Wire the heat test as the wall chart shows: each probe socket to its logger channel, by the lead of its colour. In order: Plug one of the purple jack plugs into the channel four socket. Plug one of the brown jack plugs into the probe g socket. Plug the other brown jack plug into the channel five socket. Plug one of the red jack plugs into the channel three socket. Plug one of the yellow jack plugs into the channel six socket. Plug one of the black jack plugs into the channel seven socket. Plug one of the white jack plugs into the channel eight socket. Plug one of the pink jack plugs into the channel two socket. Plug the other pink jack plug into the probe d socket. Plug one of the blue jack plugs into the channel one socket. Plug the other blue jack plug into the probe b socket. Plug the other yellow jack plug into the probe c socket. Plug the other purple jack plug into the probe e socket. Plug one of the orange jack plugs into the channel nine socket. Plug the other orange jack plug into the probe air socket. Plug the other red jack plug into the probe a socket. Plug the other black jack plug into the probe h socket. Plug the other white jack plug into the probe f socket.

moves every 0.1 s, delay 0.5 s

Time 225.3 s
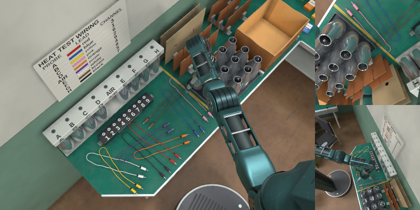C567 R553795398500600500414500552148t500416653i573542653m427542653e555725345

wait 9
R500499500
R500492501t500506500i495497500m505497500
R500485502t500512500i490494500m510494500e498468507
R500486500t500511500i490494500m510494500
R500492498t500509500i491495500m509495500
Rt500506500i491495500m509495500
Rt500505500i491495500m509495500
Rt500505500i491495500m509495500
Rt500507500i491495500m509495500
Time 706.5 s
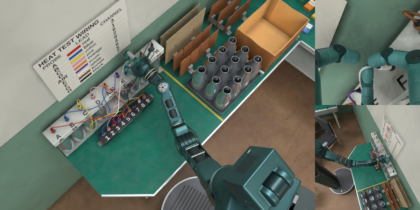C567 R467809435437545563533589469012t500479636i508505634m490506635e534813334

R499521501m503498500
R498522502m502499500
Ri498499500
R498522501
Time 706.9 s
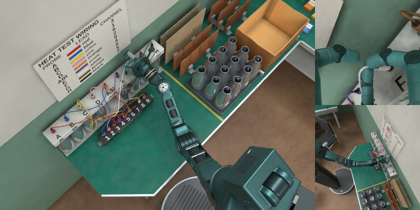C567 R468810435436545563532590469009t500479636i506504633m492505634e534814334

R498516501
R498510501
R498509501
R499509500
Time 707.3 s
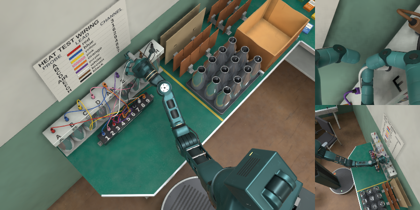C567 R468811435436543564532590470008t500479636i506504632m492504633e534813334

hold
hold
R499504501
R499499501
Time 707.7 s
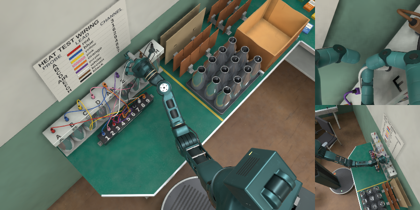C567 R468811435437545563532589469008t500479636i506504632m492504633e534813334

R498501501
R499506501
R499511500
R499516500
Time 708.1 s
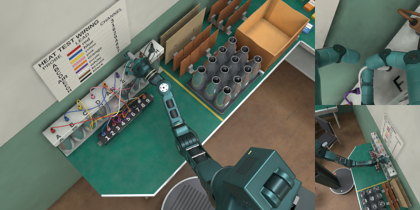C567 R468811435436545563532589469008t500479636i506503633m492504633e534813334

R498518501
R498518503m501499500
R498516502
R499513501
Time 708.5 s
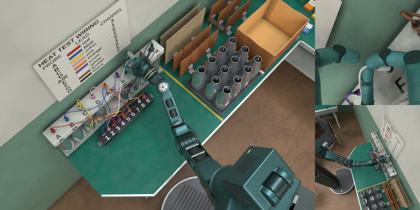C567 R467810436436545563533589469008t500479636i506504633m492504634e534813334

R500507500
R500502500
R500501500
hold
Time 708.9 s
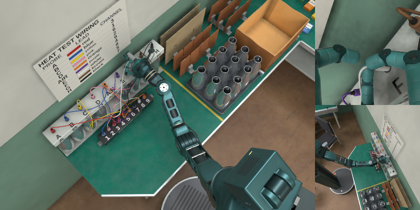C567 R467812436436544563532590470008t500479636i506503632m492504633e534813334

hold
hold
R500502500t500503501i510506504m491505503
R501501499t500499500i515509503m487508503
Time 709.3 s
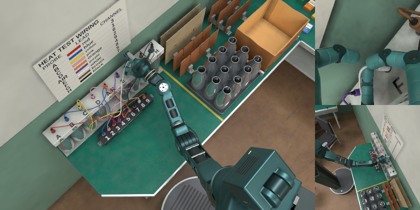C567 R467811436437545563533589469008t500479636i506504633m492504634e534813334

R504500495t500499500i516510503m486508503
R507497489i508505501m493504501
R514496483i501500500m499500500
R520496478m502499499
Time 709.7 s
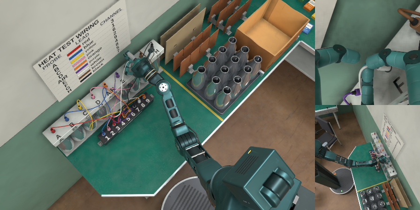C567 R467811435437545563533589469009t500479636i506504633m492505634e534813334

R526497474i497498499
R531500471i498499500
R533505468501499502500
R534512467502499503500
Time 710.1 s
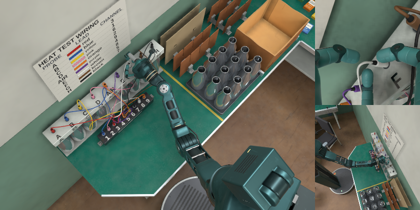C567 R470811432437545563533589469031t500479636i521512637m479512637e537818330

R534519466503500503500
R533524466504500504500
R531527467504499504500
R530529469504499504500
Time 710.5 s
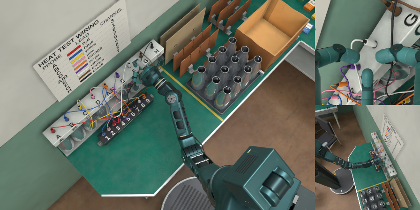C567 R482810420437545563532589469027t500479636i519511636m481511636e544827319

R528531471505499505500
R525532474505499505500
R521532478505500505500
R518531482505501506500
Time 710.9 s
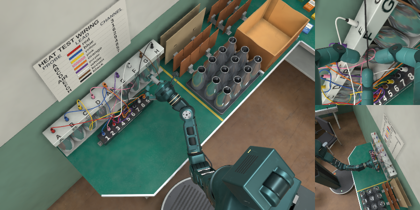C567 R496819405434538565528592473027t500479636i518511636m481511636e553836300

R515526487504501505500
R511520491503501503500
R505511495
hold
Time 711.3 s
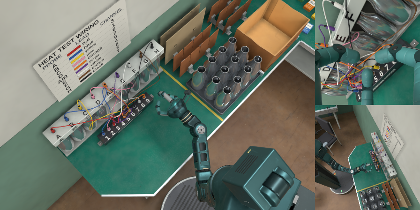C567 R508832393431529566522596480027t500479636i518511636m481511636e557839284

R500500500500500500500
hold
hold
hold
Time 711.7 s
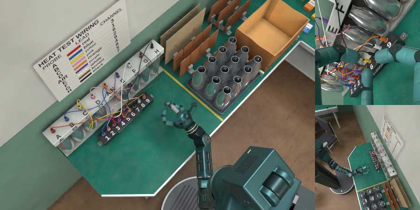C567 R514842387430521569515598486027t500479636i518511636m481511636e557839279

hold
hold
hold
hold
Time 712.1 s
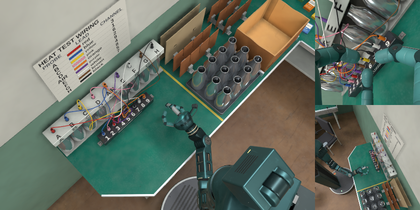C567 R514842387430521569515598486027t500479636i518511636m481511636e557839279

hold
hold
hold
hold
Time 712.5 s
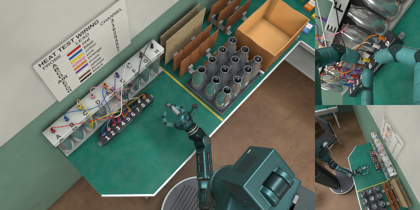C567 R514842387430521569515598486027t500479636i518511636m481511636e557839279

done
